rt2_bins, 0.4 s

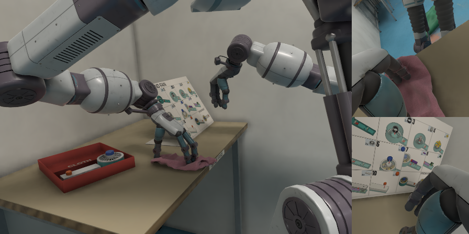R 613 -36 160, 1 0 -100, 99 17 1, 32, tips 22 32 153, 30 84 155, 6 84 154. L 442 223 22, 3 1 -100, 64 77 3, 114, tips 21 9 153, 30 -124 155, 6 -128 154. Base. Camera -432 378 358, 96 -20 -21, -22 -97 -8

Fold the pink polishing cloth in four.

0 128 128 128 128 128 128 187 128 128 128 128 128 128 128 128 128 126 125 130 132 125 128 15 128 128 128 128 128 128 128 131 129 128 128 128
